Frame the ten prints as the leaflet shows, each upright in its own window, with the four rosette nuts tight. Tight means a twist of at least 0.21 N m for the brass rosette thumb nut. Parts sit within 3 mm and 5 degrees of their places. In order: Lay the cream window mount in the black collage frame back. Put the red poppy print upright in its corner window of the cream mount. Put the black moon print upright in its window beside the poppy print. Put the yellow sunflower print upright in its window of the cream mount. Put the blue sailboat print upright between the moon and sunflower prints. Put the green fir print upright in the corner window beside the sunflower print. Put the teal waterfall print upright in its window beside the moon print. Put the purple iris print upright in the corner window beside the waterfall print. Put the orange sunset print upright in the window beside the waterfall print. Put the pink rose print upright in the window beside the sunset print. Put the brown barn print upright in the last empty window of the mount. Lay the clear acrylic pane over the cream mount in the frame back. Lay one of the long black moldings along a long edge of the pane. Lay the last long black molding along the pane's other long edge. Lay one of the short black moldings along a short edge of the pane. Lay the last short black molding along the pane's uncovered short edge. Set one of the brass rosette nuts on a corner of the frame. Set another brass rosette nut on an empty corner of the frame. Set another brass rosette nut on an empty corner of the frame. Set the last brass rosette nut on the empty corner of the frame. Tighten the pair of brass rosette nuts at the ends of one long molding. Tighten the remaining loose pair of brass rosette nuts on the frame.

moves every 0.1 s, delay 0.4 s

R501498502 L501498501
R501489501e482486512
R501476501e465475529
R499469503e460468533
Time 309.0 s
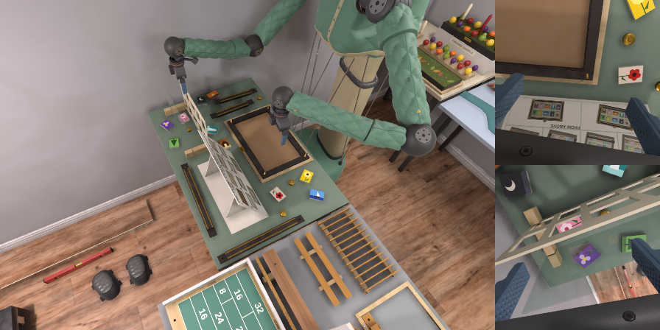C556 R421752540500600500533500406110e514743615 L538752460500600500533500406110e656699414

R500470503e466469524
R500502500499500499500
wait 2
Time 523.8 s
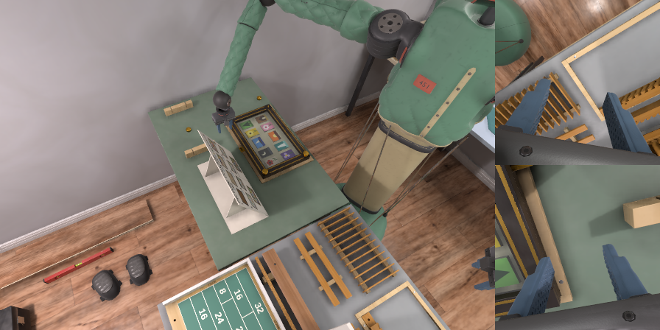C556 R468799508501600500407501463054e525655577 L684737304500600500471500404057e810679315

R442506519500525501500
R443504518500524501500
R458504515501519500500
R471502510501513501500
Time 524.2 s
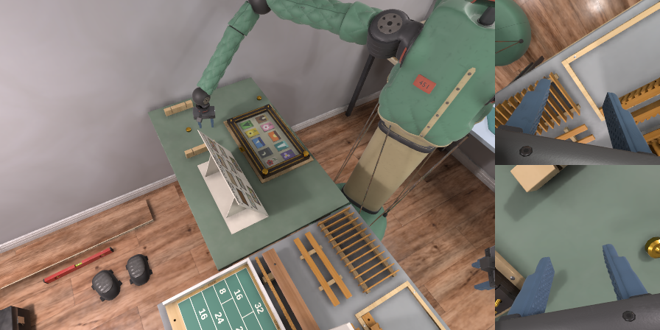C556 R445802515501600500400501495054e520659571 L684737305500600500471500404057e810679315

R486500505501506501500
R497498502500502501500
hold
hold
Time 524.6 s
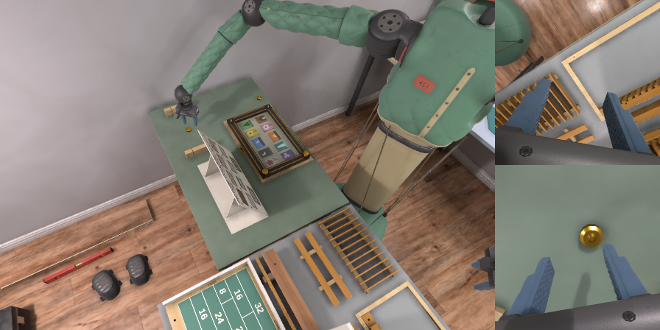C556 R424804522501600500404501526054e513665559 L684737304500600500471500404057e810679315

hold
hold
R501499499
R501498499
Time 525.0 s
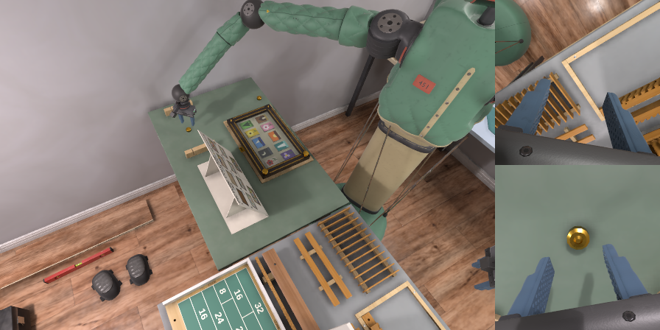C556 R422804522500600500405500530054e512667557 L684737305500600500471500404057e811678315

hold
R502497500
hold
hold
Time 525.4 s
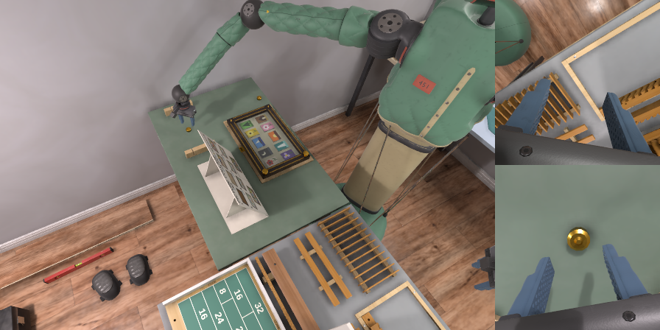C556 R421805522500600500404500530054e512667556 L684737304500600500471500404057e810679315

R500509499
R499519498
R499524497
R499521498
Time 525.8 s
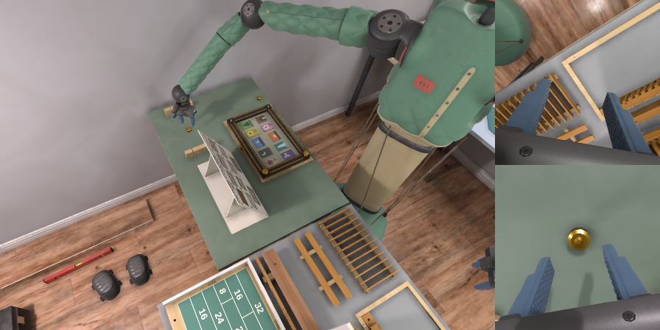C556 R422804522500600500404500530054e512667557 L684737305500600500471500404057e811678315

R500515499
R501510501500500500470
R502503501
hold
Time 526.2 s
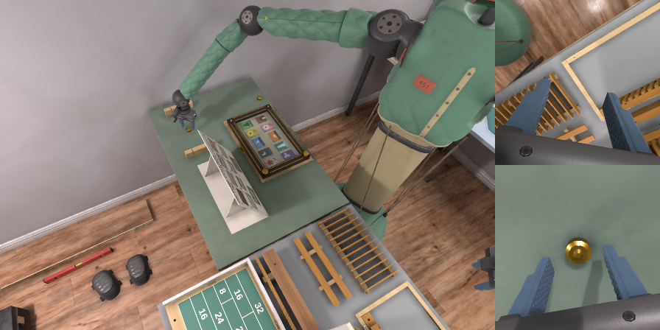C556 R421813521500600500404500530054e510672552 L684737304500600500471500404057e810679315

hold
hold
hold
hold
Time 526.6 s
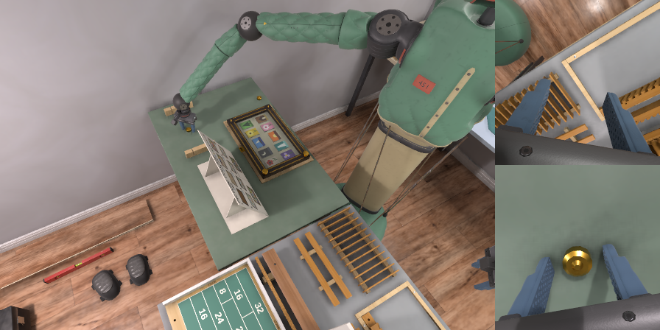C556 R421817521501600500404501530044e510676549 L684737305500600500471500404057e811678315

hold
R501497500
R501496500
hold
R502497500
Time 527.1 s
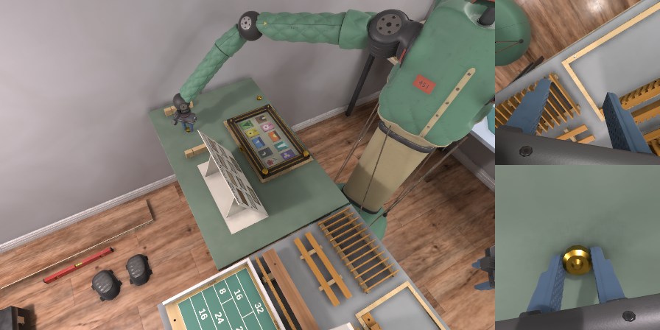C556 R421817521501600500404501530029e509676549 L684737304500600500471500404057e811679315

hold
R502496500
R502489500
R504480501
R518471503
R534466506
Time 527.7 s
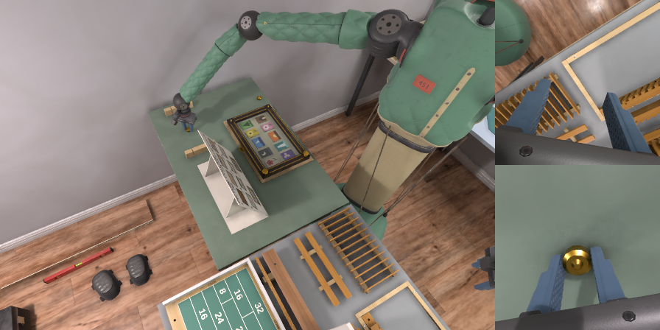C556 R421817521500600500404501530029e510675549 L684737305500600500471500404057e811678315

R548468509
R556471511
R558478511
R559482510
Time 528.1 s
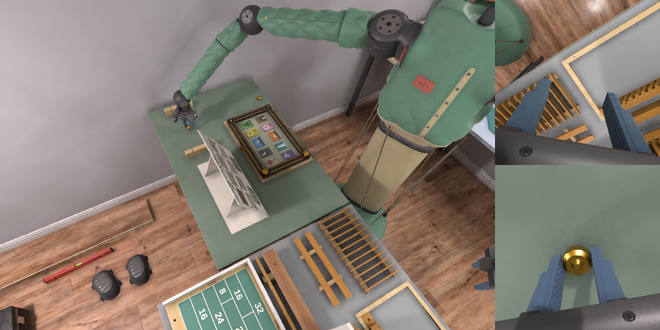C556 R423810522500600500404500530029e512670555 L684737304500600500471500404057e811678315

R560487509
R560491510e525483528 Le496507499
R559494511e524486525
R553496509
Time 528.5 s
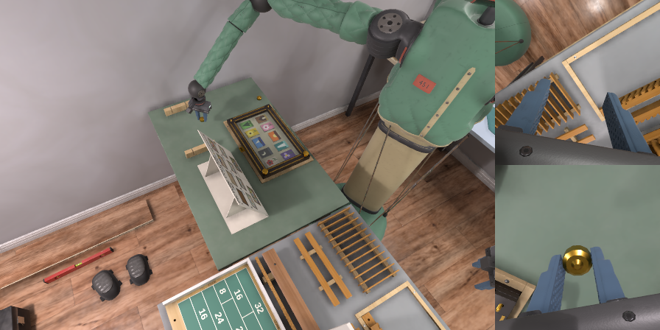C556 R445799526500600500404500530029e523656575 L685737305500600500471500404057e811678315

R539499508
R524499505
R511499502
hold
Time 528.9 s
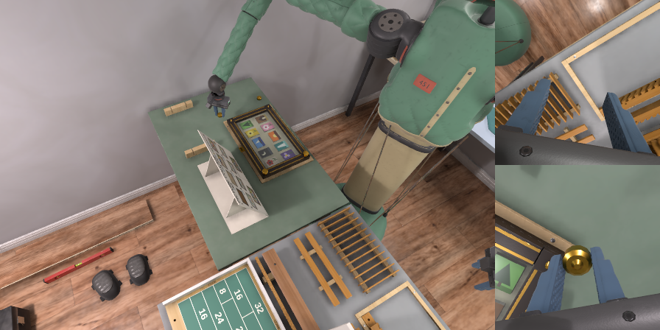C556 R472795531500600500404500530029e536646590 L684737304500600500471500404057e810679315

hold
hold
R502510501
R503521501
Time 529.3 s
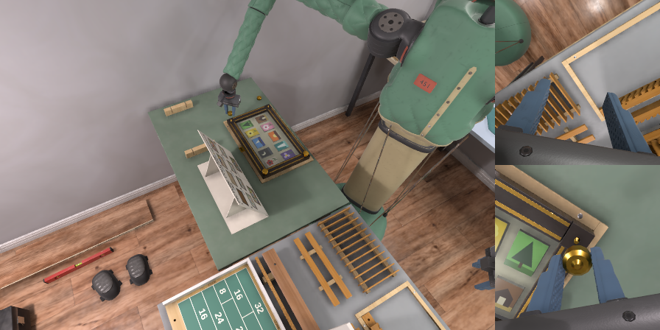C556 R481795532500600500404500530029e538645592 L684737305500600500471500404057e810680315

R503522500
R501516500
R501509500
R502503500
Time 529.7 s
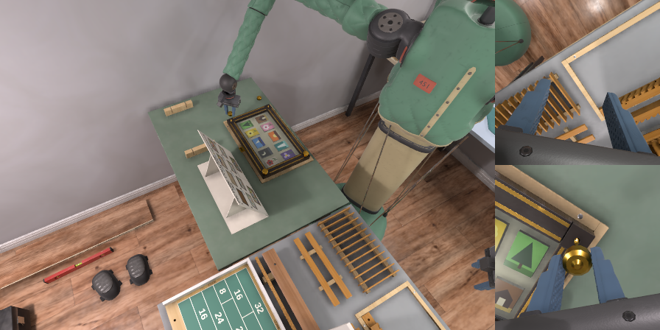C556 R481797533501600500404501530029e538645591 L684737304500600500471500404057e810679315

R502500500
R502501500
R501502500
R501502500
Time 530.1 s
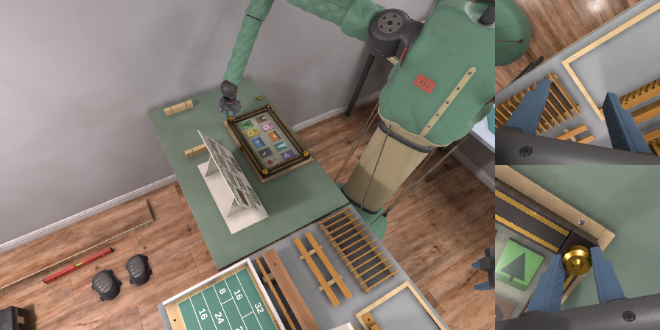C556 R481805533501600500404501530029e533649587 L684737304500600500471500404057e810679315

R501501500
hold
hold
hold
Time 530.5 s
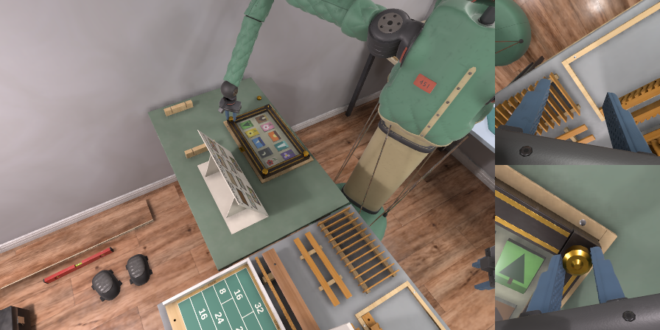C556 R481807532500600500404500530029e532649586 L684737305500600500471500404057e810679315

R501498501500500500513
hold
R501498500
hold
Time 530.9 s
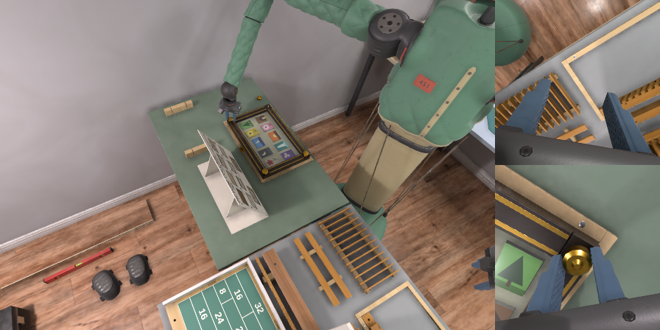C556 R481807532500600500404501530029e532650586 L684737304500600500471500404057e810679315

R501496500
R501489500
R502481500
R502475500
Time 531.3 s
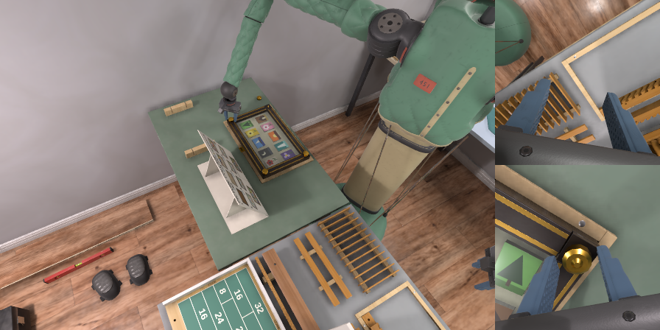C556 R481807533501600500404501530042e532650586 L684737305500600500471500404057e810679315

R502474500
R501478500e510497510
R501485500e507499506
R500492500
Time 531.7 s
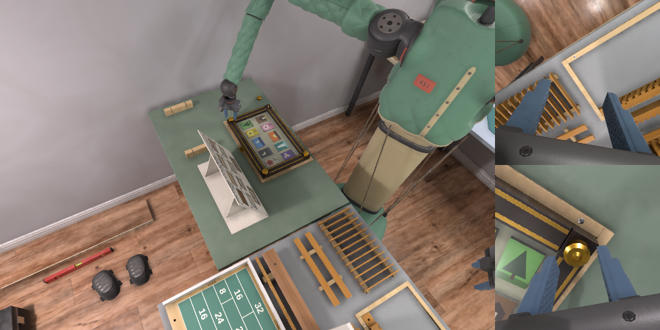C556 R481802533501600500404501530042e534648588 L684737305500600500471500404057e810679315

hold
R501498500
hold
hold
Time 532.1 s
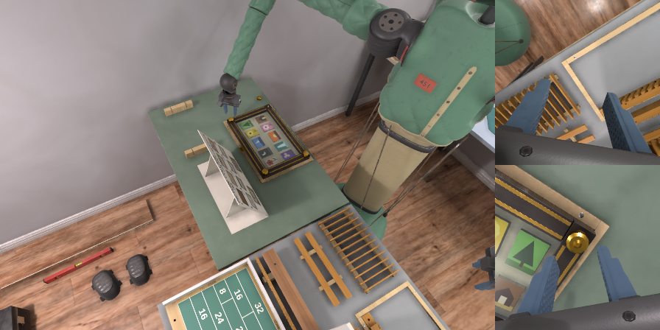C556 R481795532500600500404501529042e539645592 L685737305500600500471500404057e810679315

hold
hold
hold
hold
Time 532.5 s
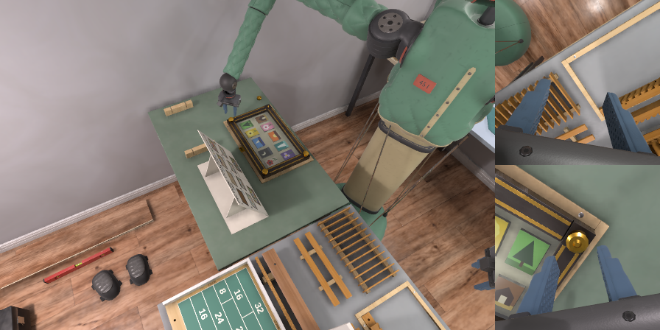C556 R481795533501600500404501530042e539645592 L684737304500600500471500404057e810680315

B500502496
B501509484
R502498501 B503518468
B505527452
B507533440
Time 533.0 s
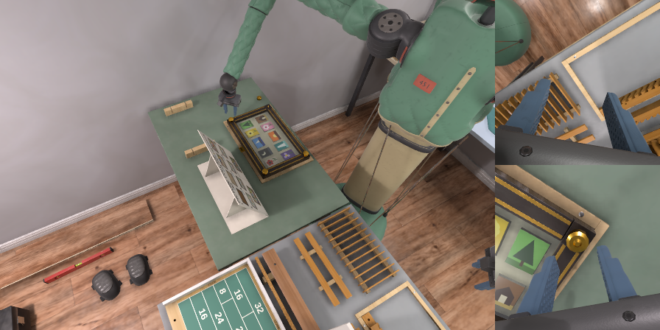C556 R481795533501600500404501530042e539645592 L684737305500600500471500404057e810680315

R503496498 B508537433
B508538432
R500500500 B507536435
B506532442
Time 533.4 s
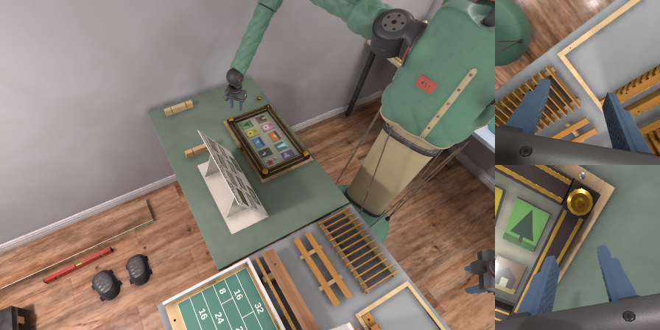C556 R491795546501600500407501538042e555645600 L674737301500600500463500407057e801679300

B504524455
B503516470
B501507487
hold
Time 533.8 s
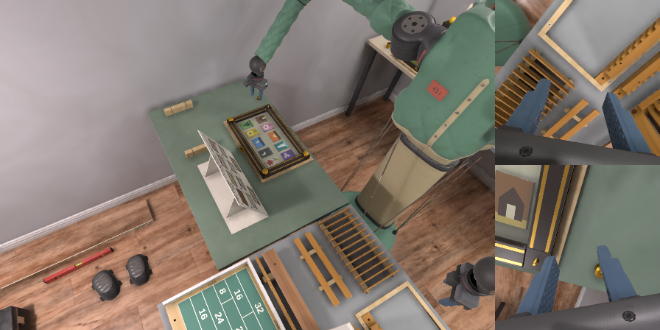C556 R521794568500600500416500555042e592645610 L652737292500600500445500416057e775680268

hold
hold
hold
hold
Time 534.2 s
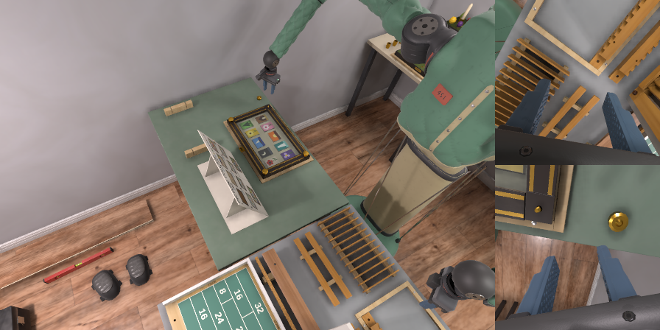C556 R535794577500600500422500562042e611645612 L641737291500600500438501422057e761680255

hold
hold
hold
hold
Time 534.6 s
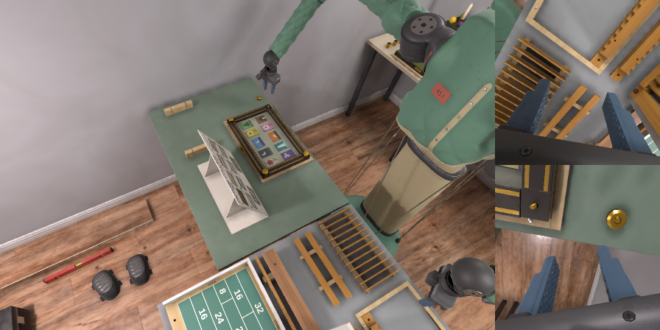C556 R535795579500600499422501563042e611645613 L640737292500600500438500422057e761680255

R493503505500493500512
R484508509500486500500
R476514513500480501500
R474518515501478501500
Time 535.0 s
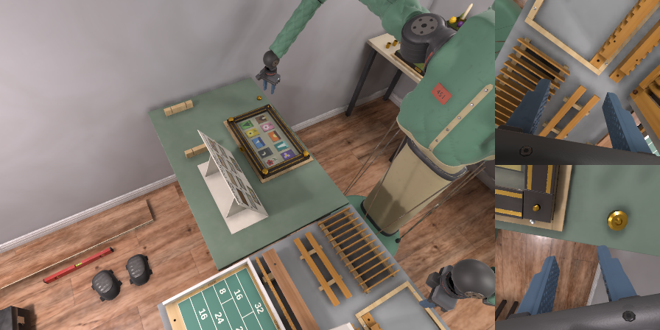C556 R535795578500600500422501562042e611645612 L641737291500600500438500422057e762679255

R479516512501482500500
R486511508500488500500
R494505505500493501500
hold
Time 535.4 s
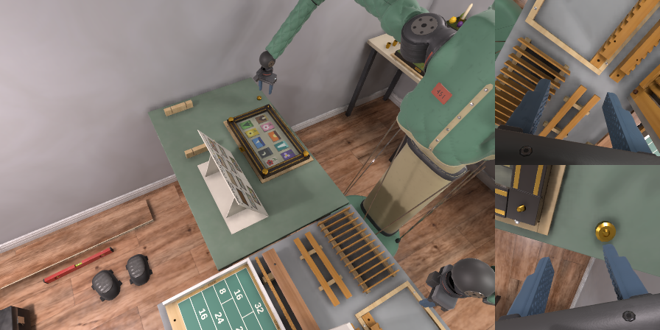C556 R529798581500600499412501548054e606647610 L641737291500600500438500422057e761680255

hold
hold
hold
hold
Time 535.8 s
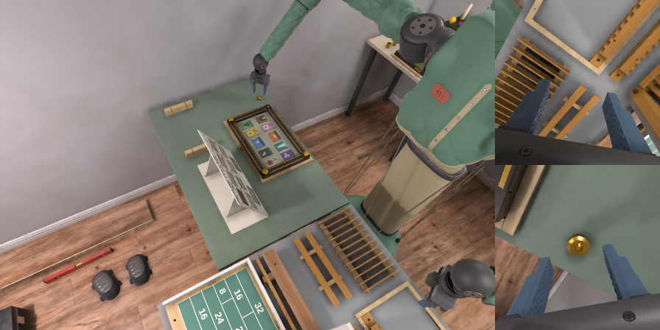C556 R522805586500600500404500529054e599651607 L640737291500600500438500422057e762679255

R500499499
R500499499
hold
hold
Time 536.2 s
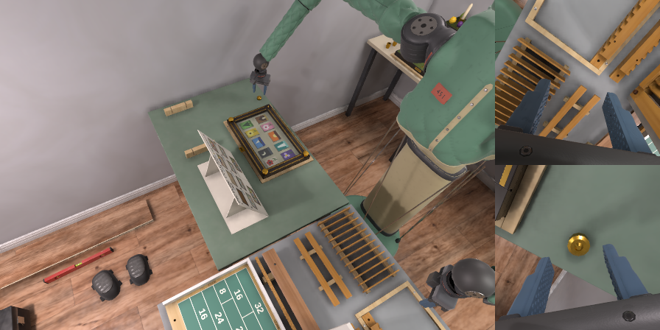C556 R522804586500600500404500529054e599651607 L641737291500600500438500422057e762679255

R502508502
R502518503
R502522502
R502520501
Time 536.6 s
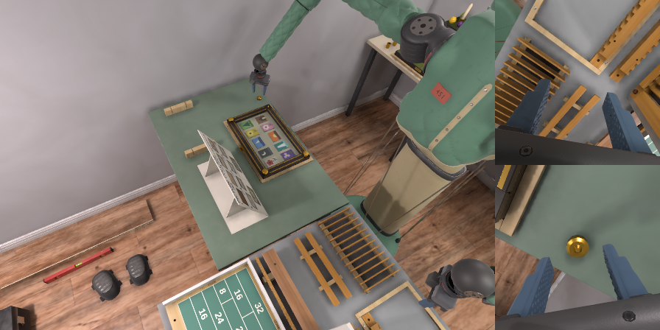C556 R521805585500600500404500529054e599652607 L641737291500600500438500422057e762679255

R503516501
R502510500500501500470
R501503500
hold
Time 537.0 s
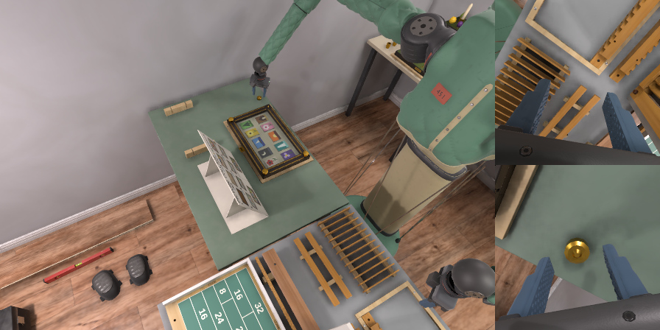C556 R522811586500600500404500529054e594655605 L641737291500600500438500422057e762679255

hold
hold
hold
R501489499501500500495
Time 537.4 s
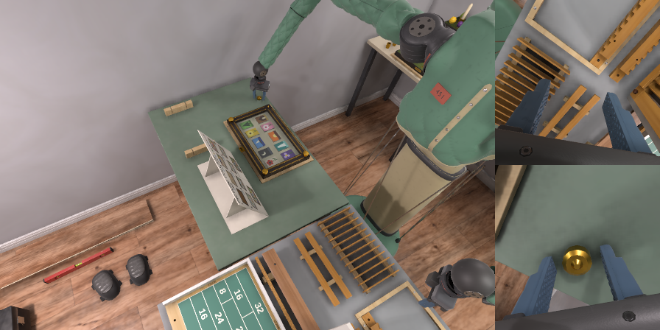C556 R522817587500600500405500530038e591657603 L641737291500600500438500422057e762679255

R503479497
R508469488500500500500
R513464477
R518465466
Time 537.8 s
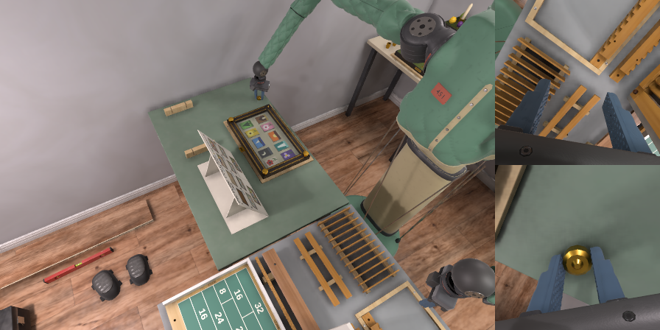C556 R522817587500600500405500530029e591657603 L641737291500600500438500422057e762679255

R521470459e516492509
R521477459e511496505
R518483463e506499503
R513490474
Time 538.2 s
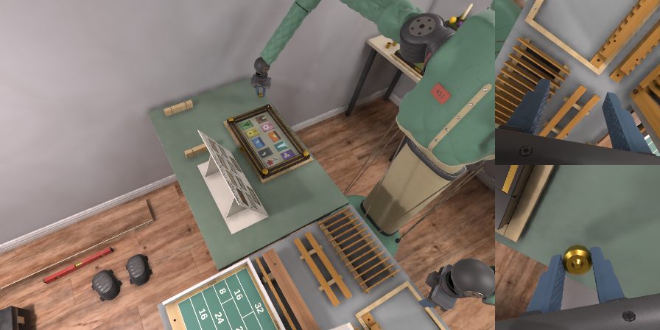C556 R525804580500600501405500530029e601650608 L641737291500600500438500422057e762679255

R509494483
R506496493
R503497497
hold
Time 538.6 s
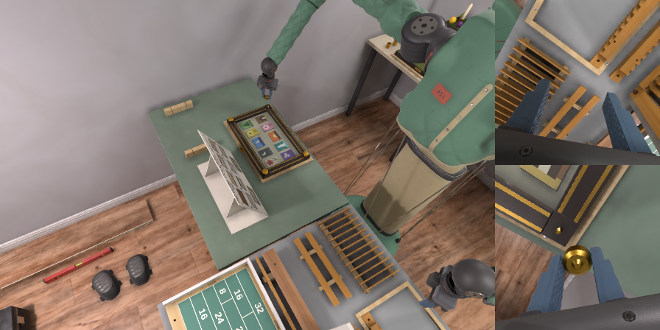C556 R533796566500600501404500530029e605648610 L641737291500600500438500422057e762680255

hold
hold
hold
hold
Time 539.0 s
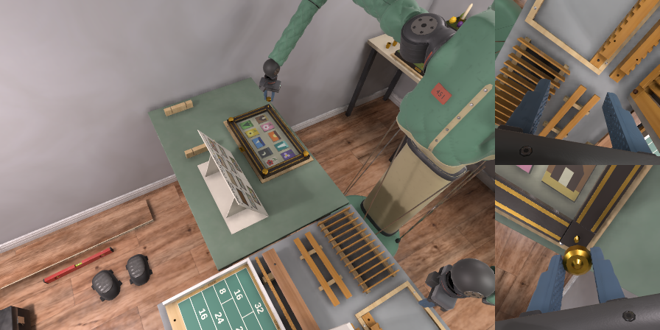C556 R535795561500600500405500530029e606648610 L641737291500600500438500422057e761679255

R502498500
hold
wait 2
R502510499
R502522498
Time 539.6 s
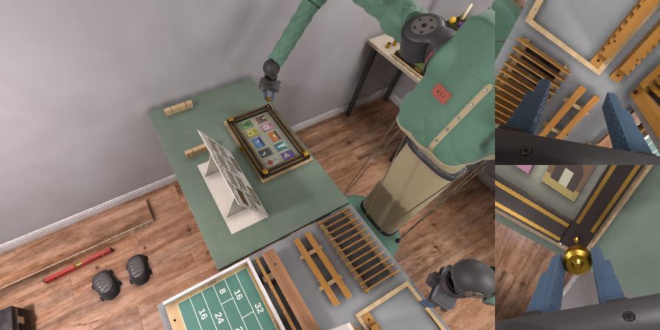C556 R535795561500600500405500530029e605648610 L641737291500600500438500422057e762679255

R501523498
R500516499
R502508500
R502503499
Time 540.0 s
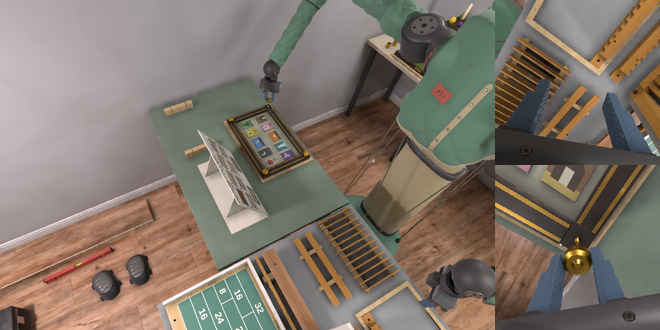C556 R535798561500600500405500530029e604648610 L641737291500600500438500422057e762679255

R502501500
R501501500
R501502500
R501502500
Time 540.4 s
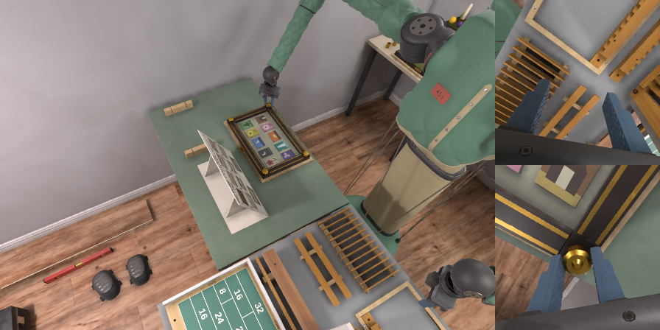C556 R535805561500600500405500530029e599651607 L640737291500600500438500422057e762679255

hold
R501499499
R501498499
hold
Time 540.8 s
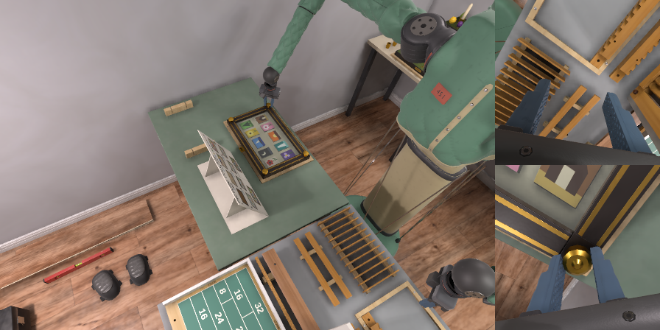C556 R535807561500600500405500530029e598652607 L641737291500600500438500422057e762679255

R501496499
R501493499
R501489499
hold
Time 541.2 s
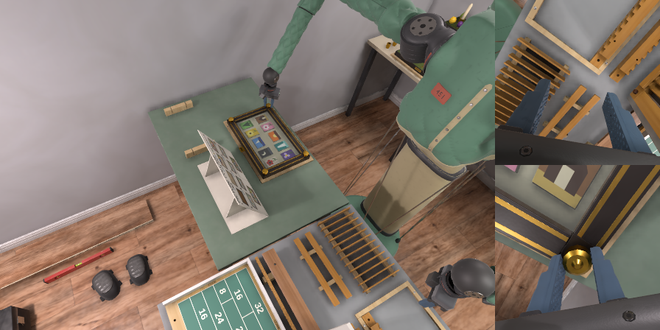C556 R535807561500600500405500530029e597652607 L641737291500600500438500422057e762679255

R502496500
R501501500
R501503500
R501503500
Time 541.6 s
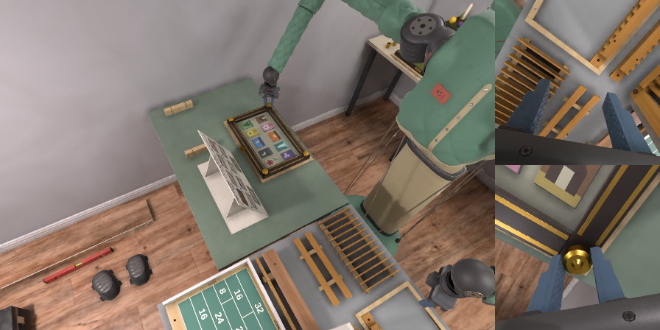C556 R535805561500600500405500530029e598652607 L641737291500600500438500422057e762679255

R501502500
R501501500
hold
hold
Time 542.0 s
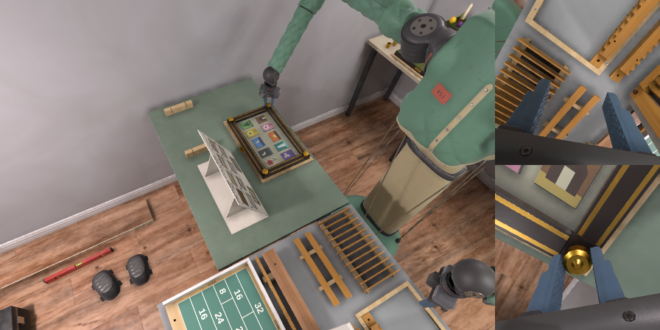C556 R535806561500600500405500530029e598652607 L641737291500600500438500422057e761680255

R502498499500500500513
hold
R501498500
R501498500
R501497500 L500500501500499500488
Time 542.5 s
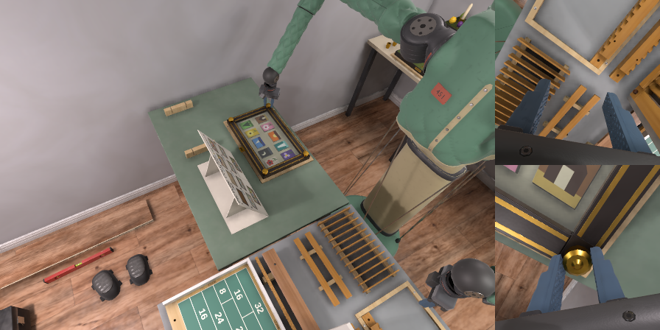C556 R535807561500600500405500530029e597652607 L641737291500600500438500422057e762679255

R501490499 L493503511500496500500
R500482499500498500500 L485506523500493500500
R495478497500485500500 L475510536500489500500
R488479493500469500504 L469513544500486500500
